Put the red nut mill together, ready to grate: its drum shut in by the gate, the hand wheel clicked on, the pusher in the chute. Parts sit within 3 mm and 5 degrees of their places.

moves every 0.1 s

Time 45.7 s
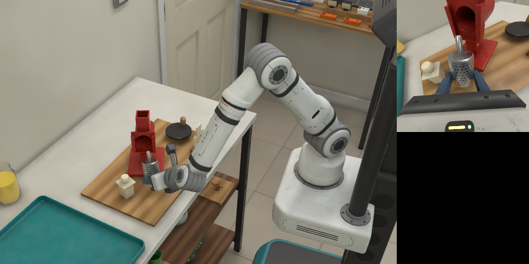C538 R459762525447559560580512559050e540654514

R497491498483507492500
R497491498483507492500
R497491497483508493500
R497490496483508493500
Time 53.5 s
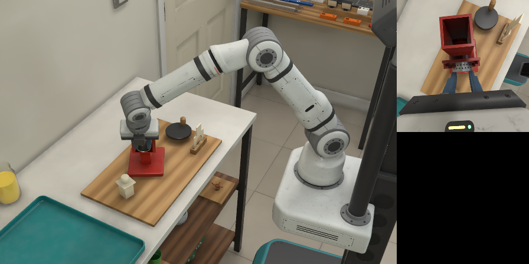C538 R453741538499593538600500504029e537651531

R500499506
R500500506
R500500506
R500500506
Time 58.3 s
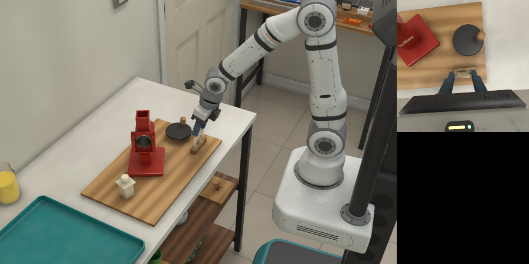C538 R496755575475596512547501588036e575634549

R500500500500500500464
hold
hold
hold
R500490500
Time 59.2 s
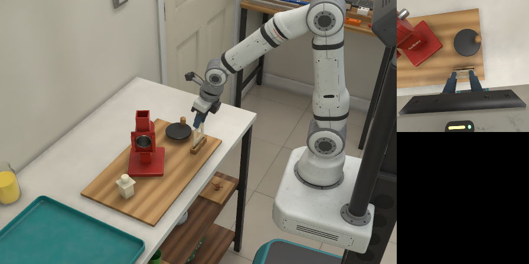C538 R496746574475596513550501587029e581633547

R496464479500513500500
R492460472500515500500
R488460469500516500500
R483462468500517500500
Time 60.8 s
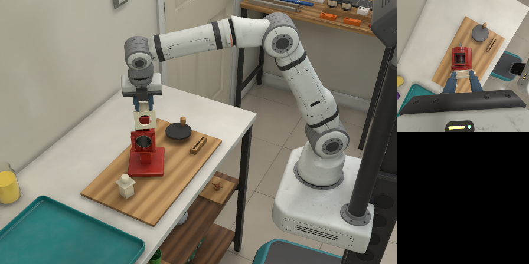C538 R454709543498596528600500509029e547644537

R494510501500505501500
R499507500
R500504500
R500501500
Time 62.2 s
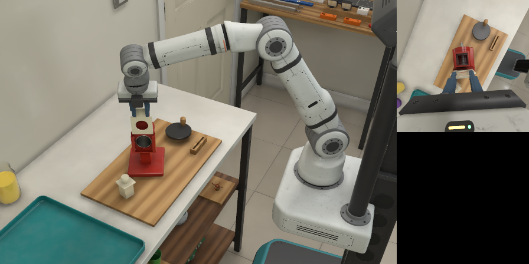C538 R452715543499596528600501503029e544646537

R500503502
R500503501
R501504501
R501505500
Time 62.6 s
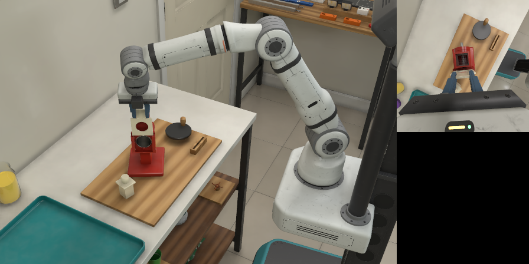C538 R452716544499596528600500503029e544646537

R500505500
R500505500
R500504500
R500502500
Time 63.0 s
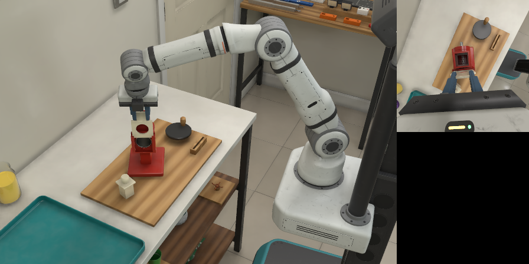C538 R452718544499596528600500503029e544646537

hold
hold
hold
R501508500
R500516500
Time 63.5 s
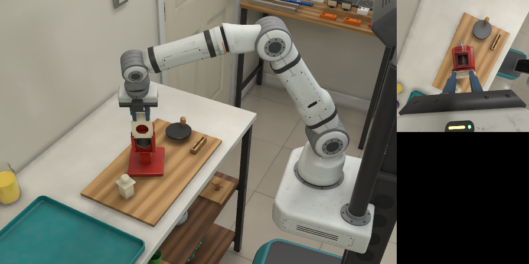C538 R452719544498596528600501503029e544646537

R500522500
R500522500
R501520500
R500516500
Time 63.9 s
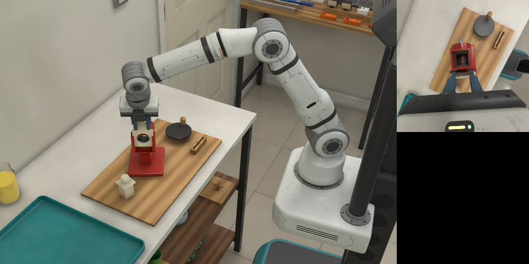C538 R453728544499596528600500503029e542648537

R500512500
R500508500
R500504500
hold
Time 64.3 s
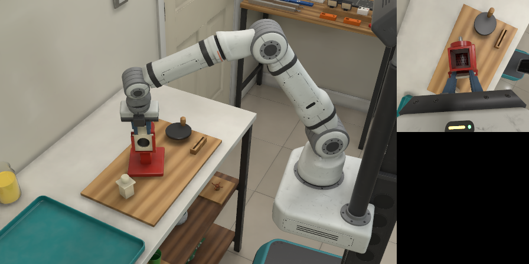C538 R452732544499596528600500503029e541648537

hold
R500500500500500500515
hold
hold
hold
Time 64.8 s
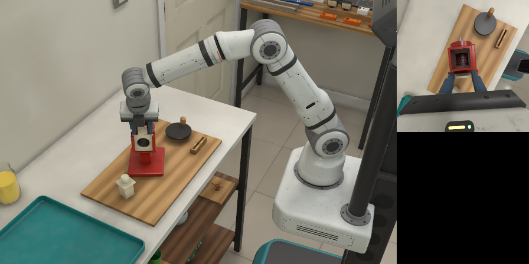C538 R452732544499596528600500503044e541648537

hold
hold
R501494498
R501484495
R503474494500500500511
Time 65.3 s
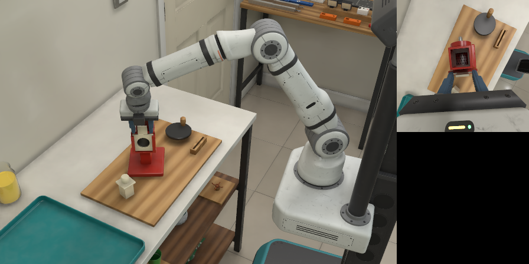C538 R453729543499596528600500503044e542648536

R506468495
R513469500500498500525
R520472505500496500500
R527479513500494500528
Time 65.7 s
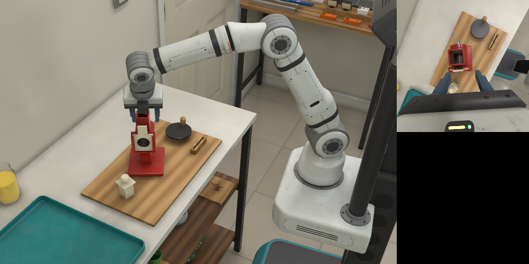C538 R457717543498596528600501506063e549644537

R533487520500491500500
R539496527500489500524
R542503532501486500500
R540511536501485500519
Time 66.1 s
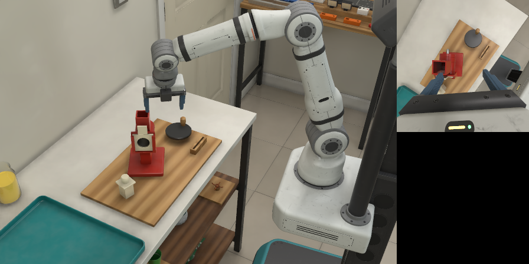C538 R472715553493596528598501521096e566636541

R536519539501483499500
R531526540501483499500
R525531540501482500500
R517535540501481500500
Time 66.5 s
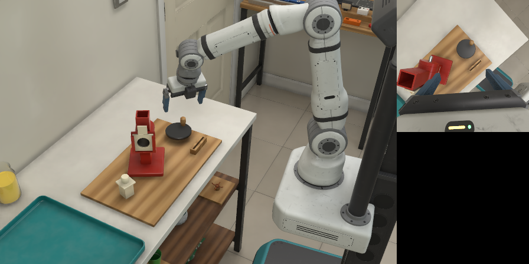C538 R484725569486596526590501544109e577633545

R508540539501480500500
R499544536501480500500
R492547532501481500500
R487548526501483500500
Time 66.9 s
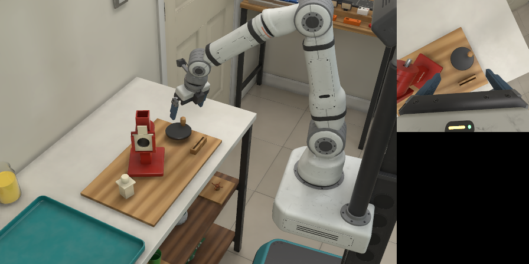C538 R485742584480595522574500567109e571635550

R483548520501485500500
R484541513501488501500
R489530508500492501500
R495517503
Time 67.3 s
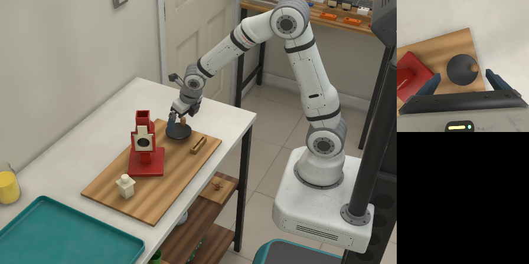C538 R479759590476595519561500579109e558640556

R498507501500499500500
R499502500
hold
R500500500
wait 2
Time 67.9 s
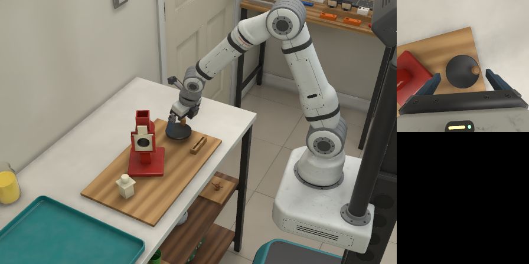C538 R479761590476595519561500580109e556641557

R499507500
R498514501500500501500
R497519502
R497518502
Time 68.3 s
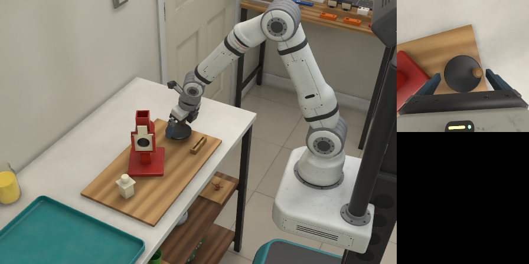C538 R478767591475595519561501579109e553643558

R497515501
R498512501500500500460
R499507501500500500460
R500503501500500500460
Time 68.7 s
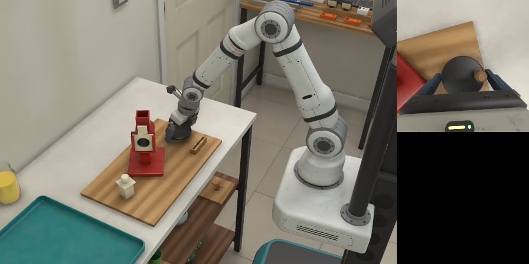C538 R477771591475595519561500579102e549645560

R500500500500500501460
R500500500500500501460
R500500500500500500490
R500500500500500499490
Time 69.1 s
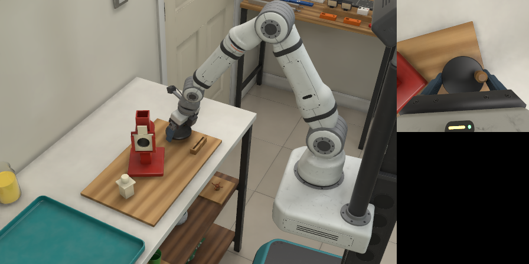C538 R477771591475595519561501579094e549645560

R500500500500500500490
hold
hold
hold
R500490500
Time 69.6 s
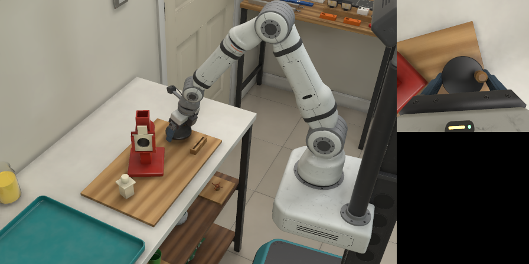C538 R477771591474595519561501579094e549645560

R500480500500501499500
R499477499495502498500
R498483498489504496500
R495488498484505495500
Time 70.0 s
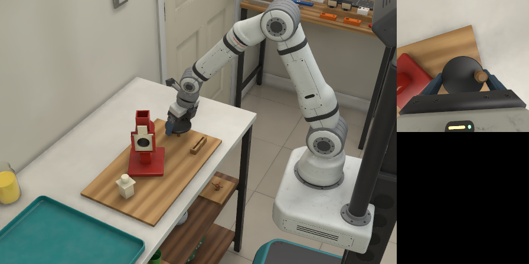C538 R477764591478597513563504577094e552643559

R493489497483505494500
R491489496482506494500
R490489496482506494500
R489491497482506494500
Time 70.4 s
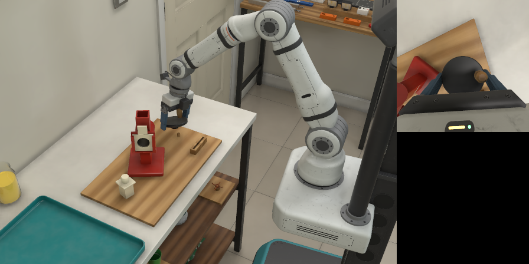C538 R473759589487599490570516569094e549646564

R489491496482505494500
R489491496482506494500
R488491496482506494500
R488491496482506494500
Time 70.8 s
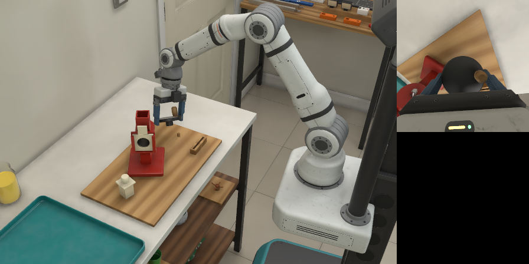C538 R468755588494594467577526558094e542652571

R488492496482506494500
R488492495482506494500
R487492495482506494500
R487492495482505494500
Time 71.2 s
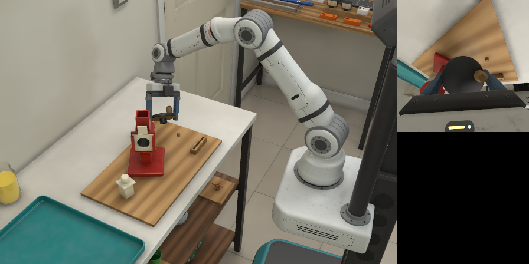C538 R463752586498583445584531544094e536660577

R487492495482505494500
R488492495482506494500
R488492494482506494500
R488492493482506494500
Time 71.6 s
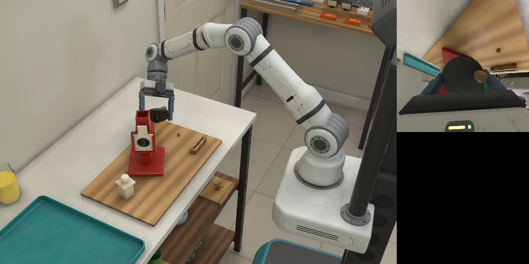C538 R458749583500567426590532529094e529669583

R487492493482506494500
R488492492481506494500
R489492491482506494500
R491493490483506495500
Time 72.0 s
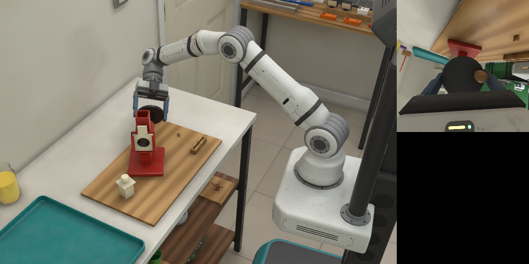C538 R453746580499547412595529514094e525678588

R493493489484506495500
R496496490488504496500
R498498491493502498500
R500499494
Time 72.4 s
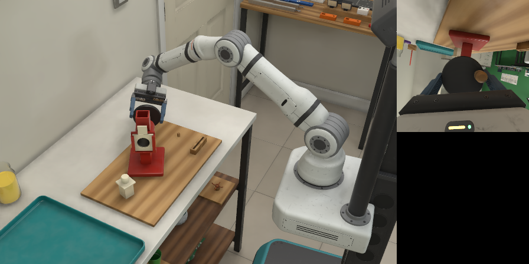C538 R451744576496531405597525504094e523682589

R501499497
R500499499500500500500
hold
hold
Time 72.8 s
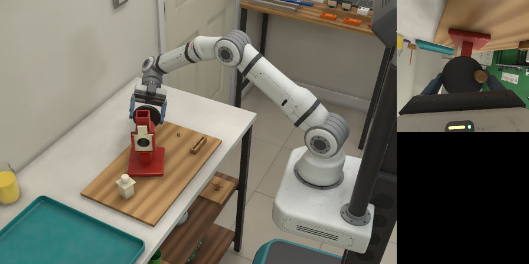C538 R451744575496531405597525504094e523681588

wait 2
R500499499
R500498498
R499498497
R499498497
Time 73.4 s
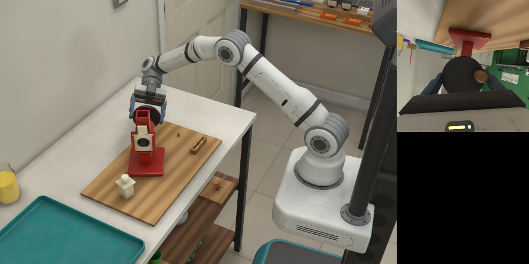C538 R451743575496531405597525504094e523681588

R500499496
R500499494
R500500493
R500500494
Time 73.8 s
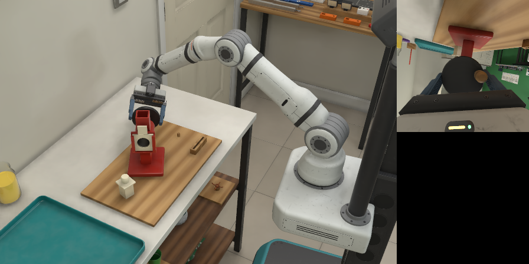C538 R451743572496531405597525504094e523680587

R501500495
R501499494
R501499494
R500500494
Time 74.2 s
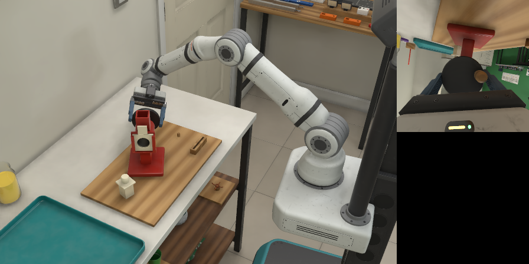C538 R451743570496531405597525504094e523679586

R500500494
R500499494
R500499494
R500499494
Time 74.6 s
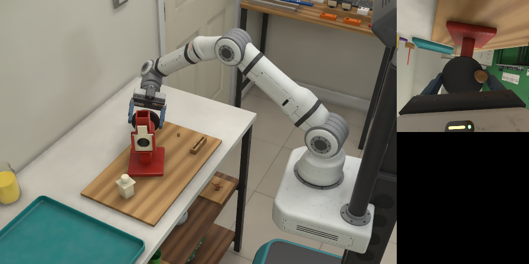C538 R451743568496531405597525504094e523678584

R500500495
R500500494
R500500493
R500500492
R500499491
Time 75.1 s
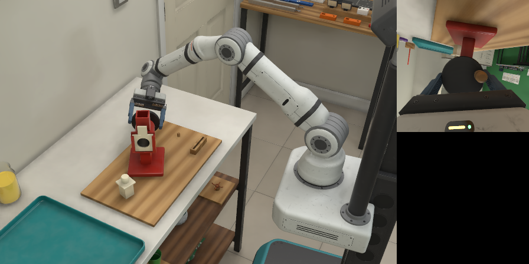C538 R451743568495531405597525503094e523678584

R500499489
R500500488
R500500487499500500500
R500499498500500500500
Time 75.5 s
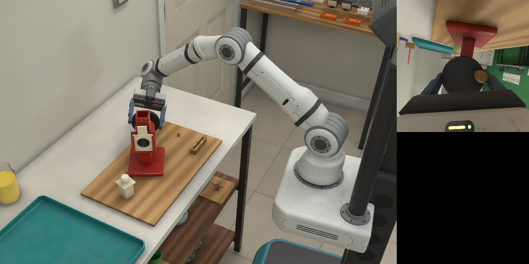C538 R451743567495531405597525503094e523677584

hold
hold
hold
hold
hold
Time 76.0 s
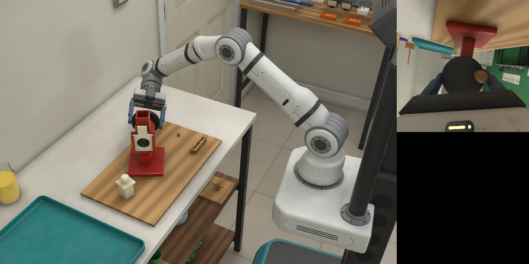C538 R451743567495531405597525503094e523677584

R500500500499500500500
R500500502
R500499504
R500499505
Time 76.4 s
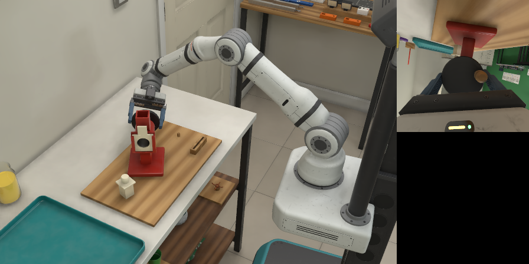C538 R451743568495530405597525503094e523678585

hold
hold
hold
R500500501500500500516
hold
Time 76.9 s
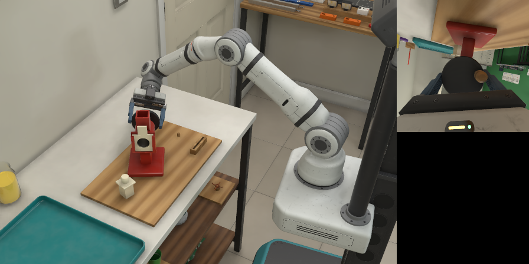C538 R451743568495530405597525503098e523678585

hold
hold
R501499501
R501497510
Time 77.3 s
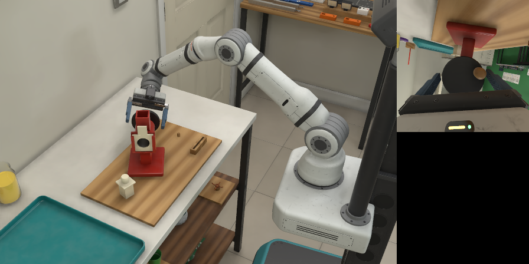C538 R451743569495530405597525503110e523678585

R501494520
R500486525501503499500
R500476523502506497500
R498464515504509495500
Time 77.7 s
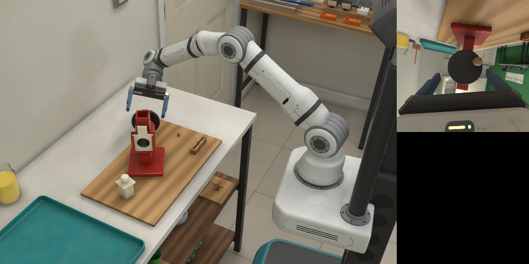C538 R450736578491532406598522498110e525678588

R497458507505512493500
R495457497506514492500
R495458490506516491493
R494463484506517491500
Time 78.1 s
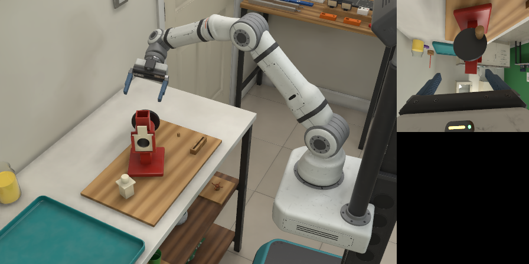C538 R448719577477542412597512480103e534664583

R494469480506516491483
R494475476506516491500
R495480474506516491481
R496485472507516491500
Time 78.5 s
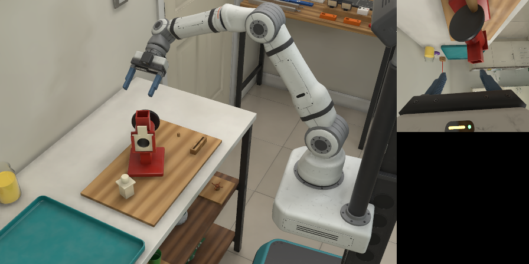C538 R446710567464553423591502459076e544651572

R496489470507516491481
R496495469506517490500
R496499468506517491486
R497504468507516491500
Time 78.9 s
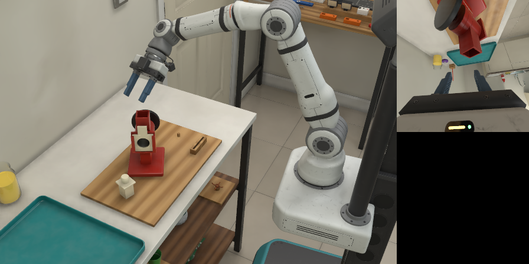C538 R445708554455565438579496438052e553643560

R497507466507516491500
R498512466506516491500
R498516466506516491500
R498522466506516491500
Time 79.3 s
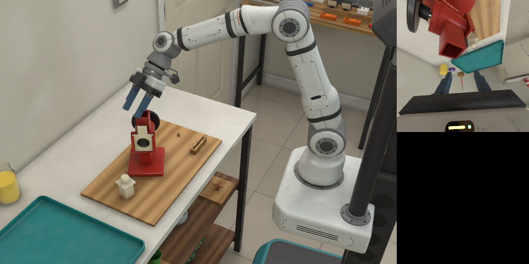C538 R445714540452576455562493422052e558639551

R498526465506516491500
R499531466506516490500
R498534467507516490500
R497539469507517491500
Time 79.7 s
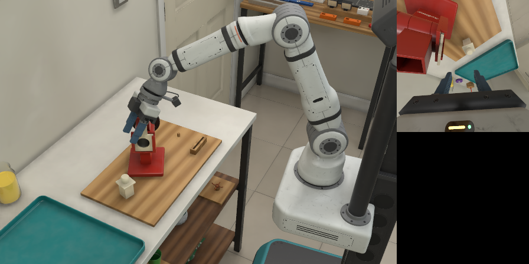C538 R444727527455586474542494409052e556640543

R497543470506517491500
R497545475505516491500
R496543480505514492500
R495533488504511494500
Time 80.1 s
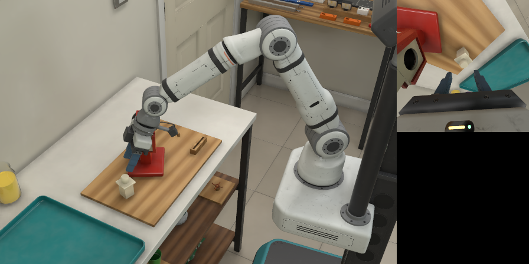C538 R443745517462592490522498402052e547645536

R496522494503507496500
R498511498501504498500
hold
hold
